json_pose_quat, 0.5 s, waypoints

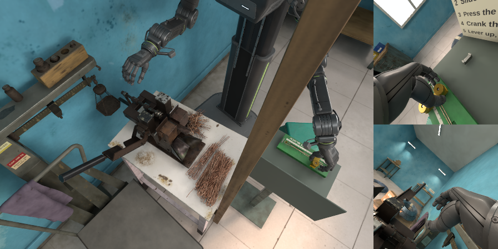R 537 -83 285, 64 18 -75, 72 20 67, 35, tips 12 15 105, 18 63 106, 3 63 105, -10 64 102, -23 65 92. L 205 570 80, 1 -11 -99, -1 -99 11, 33, tips 13 -16 104, 20 -62 105, 5 -62 105, -8 -34 55, -18 -33 50. Base. Camera 771 460 925, -33 -38 -87, -73 69 -2
{"right": {"position": [0.537, -0.083, 0.285], "rotation": [0.217, 0.567, 0.742, 0.284], "gripper": 0.035, "thumb": [0.012, 0.015, 0.105], "index": [0.018, 0.063, 0.106], "middle": [0.003, 0.063, 0.105], "ring": [-0.010, 0.064, 0.102], "little": [-0.023, 0.065, 0.092]}, "left": {"position": [0.205, 0.570, 0.080], "rotation": [0.057, 0.998, -0.003, 0.006], "gripper": 0.033, "thumb": [0.013, -0.016, 0.104], "index": [0.020, -0.062, 0.105], "middle": [0.005, -0.062, 0.105], "ring": [-0.008, -0.034, 0.055], "little": [-0.018, -0.033, 0.050]}, "base": [0.000, 0.000, 0.000]}

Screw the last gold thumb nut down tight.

{"right": {"gripper": 0.036, "thumb": [0.012, 0.015, 0.104], "index": [0.018, 0.064, 0.105], "ring": [-0.010, 0.063, 0.102]}, "left": {"position": [0.204, 0.570, 0.079], "rotation": [0.047, 0.943, 0.330, 0.016], "gripper": 0.030, "index": [0.020, -0.058, 0.105], "middle": [0.005, -0.057, 0.105], "little": [-0.018, -0.033, 0.049]}}
